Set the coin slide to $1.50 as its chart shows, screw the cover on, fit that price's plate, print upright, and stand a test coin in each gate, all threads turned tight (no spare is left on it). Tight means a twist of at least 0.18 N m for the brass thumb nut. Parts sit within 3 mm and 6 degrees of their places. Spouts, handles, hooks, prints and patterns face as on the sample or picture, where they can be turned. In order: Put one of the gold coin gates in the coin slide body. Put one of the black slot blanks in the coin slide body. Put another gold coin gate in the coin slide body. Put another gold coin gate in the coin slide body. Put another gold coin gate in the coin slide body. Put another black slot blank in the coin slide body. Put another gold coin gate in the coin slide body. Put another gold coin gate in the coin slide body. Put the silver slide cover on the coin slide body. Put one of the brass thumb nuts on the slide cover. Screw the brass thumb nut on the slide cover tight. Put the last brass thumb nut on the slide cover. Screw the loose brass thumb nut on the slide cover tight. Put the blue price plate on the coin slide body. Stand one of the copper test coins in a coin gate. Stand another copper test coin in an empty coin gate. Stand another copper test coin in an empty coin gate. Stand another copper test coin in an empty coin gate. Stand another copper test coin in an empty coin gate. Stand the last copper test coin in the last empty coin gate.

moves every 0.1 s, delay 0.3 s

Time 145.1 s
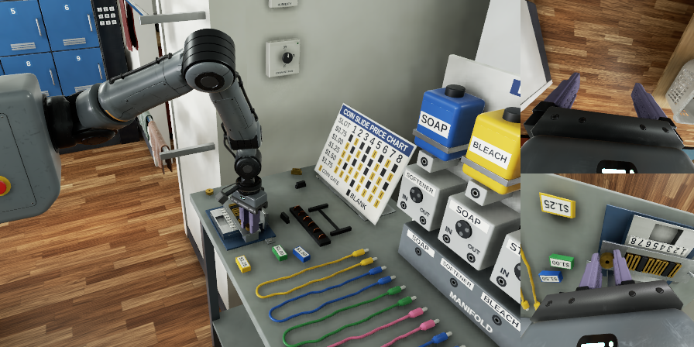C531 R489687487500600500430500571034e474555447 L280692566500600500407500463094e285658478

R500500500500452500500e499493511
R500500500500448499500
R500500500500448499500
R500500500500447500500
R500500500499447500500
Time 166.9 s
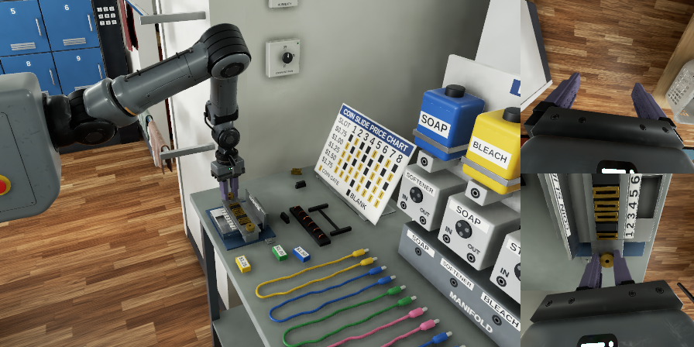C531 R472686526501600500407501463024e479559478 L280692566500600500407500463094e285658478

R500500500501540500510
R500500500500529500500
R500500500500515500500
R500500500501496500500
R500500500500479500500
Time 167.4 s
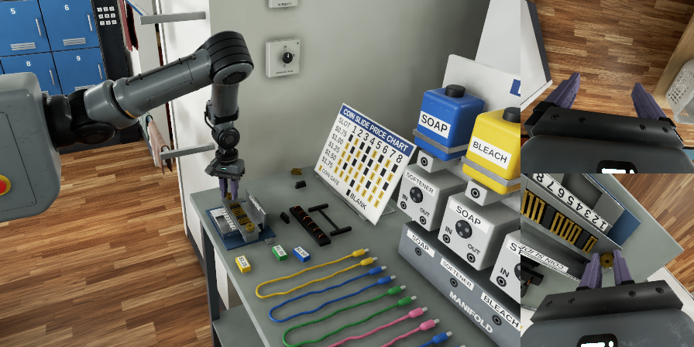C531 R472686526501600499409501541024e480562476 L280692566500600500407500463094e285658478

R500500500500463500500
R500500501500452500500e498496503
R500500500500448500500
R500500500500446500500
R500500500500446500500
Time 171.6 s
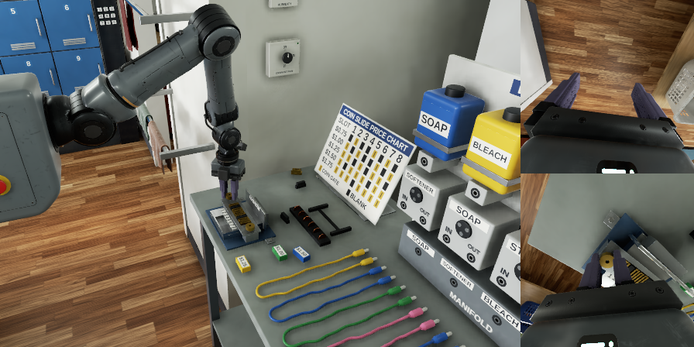C531 R472686526500600501588500452024e473551487 L280692566500600500407500463094e285658478

R499500499500553501500e507508488
R499500500500553501500
R499500500500553501500
R499500500500554501500
R499500500501553501500
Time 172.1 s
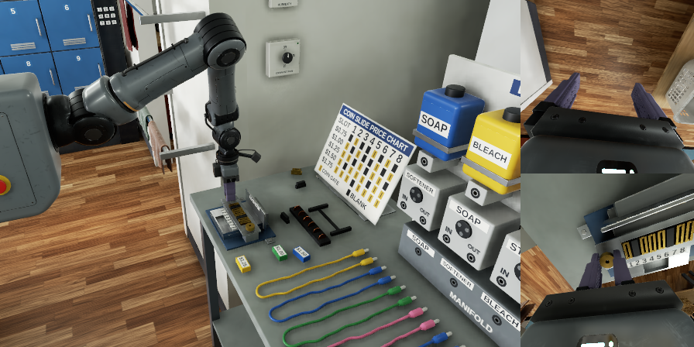C531 R472686526501600500505500400024e476555482 L280692566500600500407500463094e285658478

R499500500501553501500
R499500500500553501500
R499500500500553501500
R499500501501553500500
R499500501501553500500
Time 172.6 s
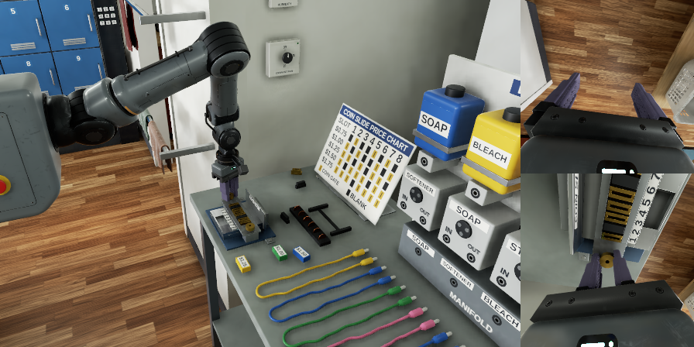C531 R472686526500600500412500452024e478559478 L280692566500600500407500463094e285658478

R499499501500547501500
R499499501500539500510
R500499501501528500500
R500500500501516501500
R500500500500497500500
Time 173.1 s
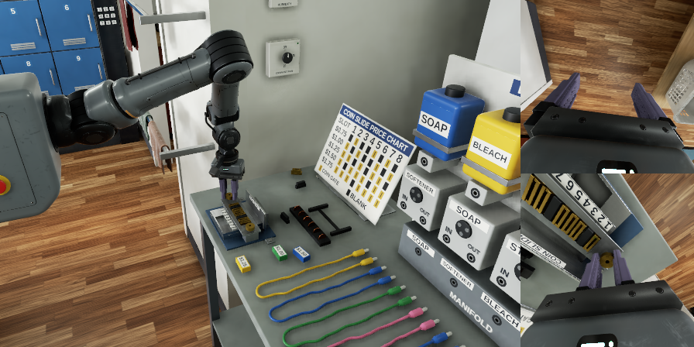C531 R472686526501600500405501531024e480562476 L280692566500600500407500463094e285658478

R500500500500478500500e500500500
R500500500500462500500
R500500500500452500500
R500500500500448500500
R500499501500447500500
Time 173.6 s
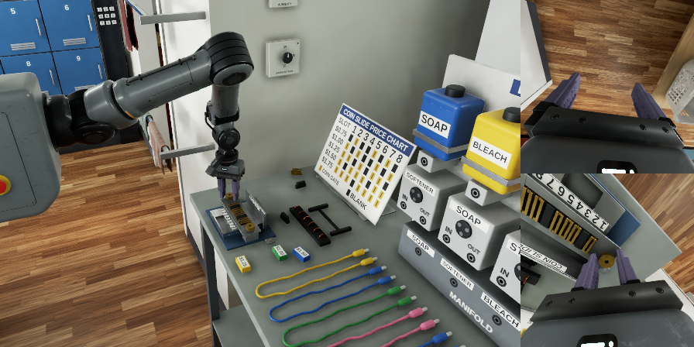C531 R472686526500600501401500513034e480561476 L280692566500600500407500463094e285658478

R500500500500447500500
R500500500500447500500
R500500500501447500500
R500500500500447500500
R500500500500446499500
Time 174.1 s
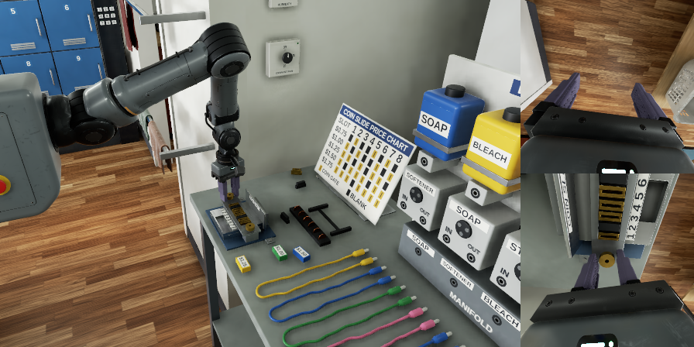C531 R472686526500600500437500423034e477557480 L280692566500600500407500463094e285658478

R500500500501447500500e496495505
R500500499500447500500
R500500500500447500500
R500499501500447500500
R500500500500447500500
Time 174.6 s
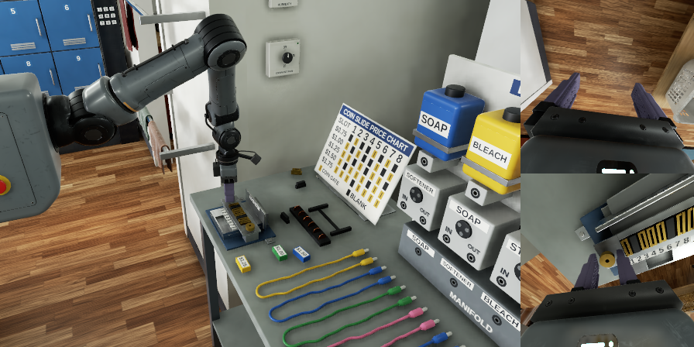C531 R472686526500600500533500406034e475554484 L280692566500600500407500463094e285658478

R500500499500446500500
R500500500501447500500
R500500501501447500500
R500500500500447500500
R500500500500447500500
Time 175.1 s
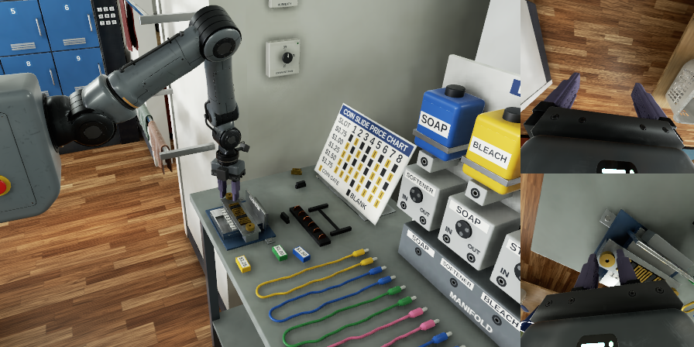C531 R472686526500600500598500480034e472550489 L280692566500600500407500463094e285658478

R500500500500448500500
R500500500500453500500
R500500500500460500466e497497505
R500500500500472500500
R500500500500483500500
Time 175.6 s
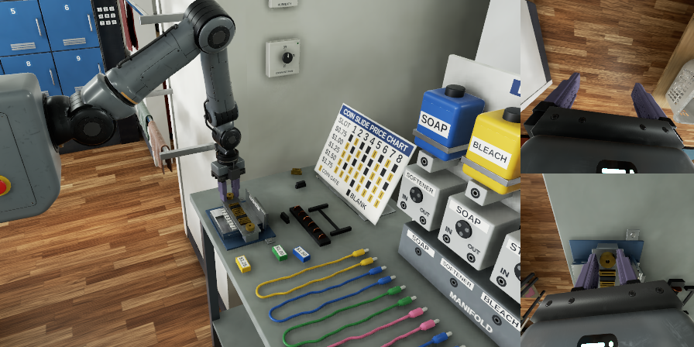C531 R472686526500600500566500576034e468547495 L280692566500600500407500463094e285658478

R500500500500492500500
hold
hold
hold
hold
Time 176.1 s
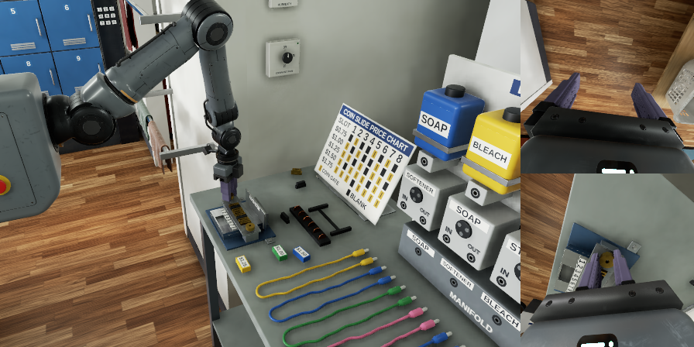C531 R472686526500600500547500588025e467547496 L280692566500600500407500463094e285658478

R500500500500511500500
R500500500500525500500
R500500500500538500500
R500500499500548500500
R500500499500553500500
R500500499500553500500
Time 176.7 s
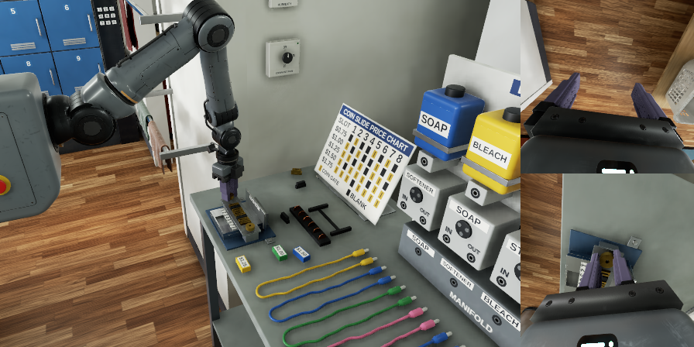C531 R472686526500600500574500567024e469548494 L280692566500600500407500463094e285658478

R500500499500553500500
R499500499500553500500
R499500499500553499500
R499500499500554500500
R499500499500554500500
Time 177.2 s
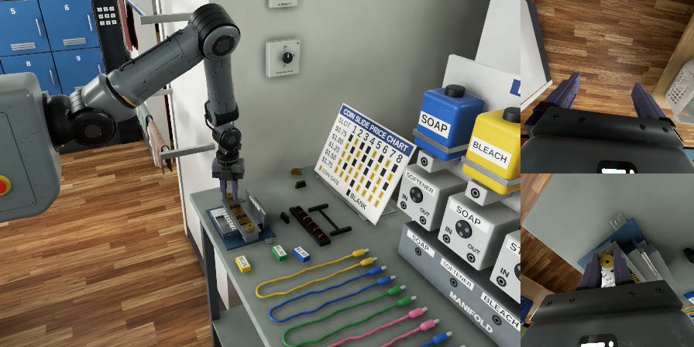C531 R472686526500600500593500462024e472551488 L280692566500600500407500463094e285658478

R499500499500553500500
R499500499500553500500
R499500499500553500500
R499500500500553500500
R499500500500553500500
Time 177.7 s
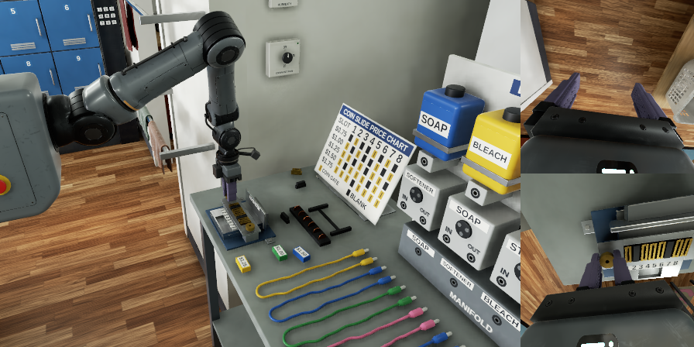C531 R472686526500600500525500403024e475554484 L280692566500600500407500463094e285658478

R499500500500553500500
R499500500500553500500
R499499500500554500500e505509491
R499499500500554500500
R499499500500553500500
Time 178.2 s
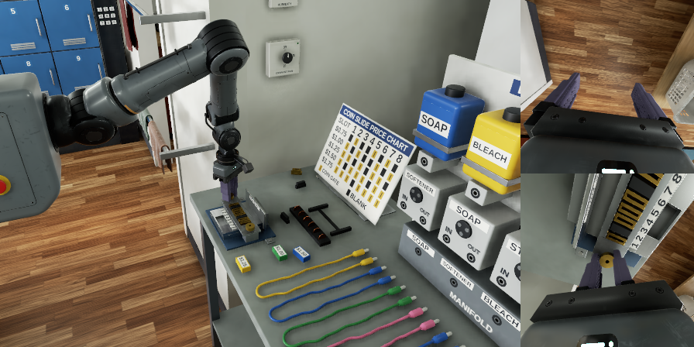C531 R472686526500600500431500428024e478558480 L280692566500600500407500463094e285658478

R499499500500552500500
R499499500500547500500
R499499500500539500510
R499499500500528500500
R499499500500516500500
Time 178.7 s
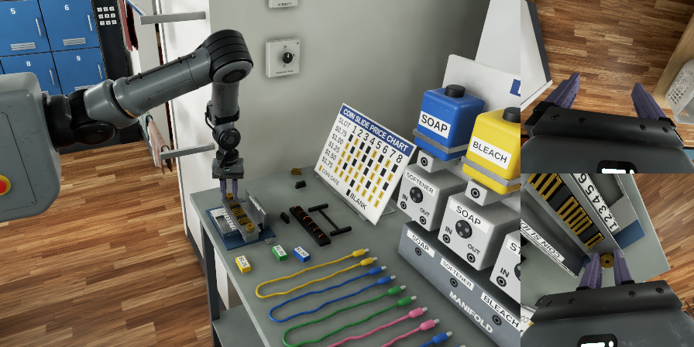C531 R472686526500600500402500518024e480562476 L280692566500600500407500463094e285658478

R500499500500497500500
R500499500500478500500
R500500500500462500500
R500500500500452500500
R500500500500448500500
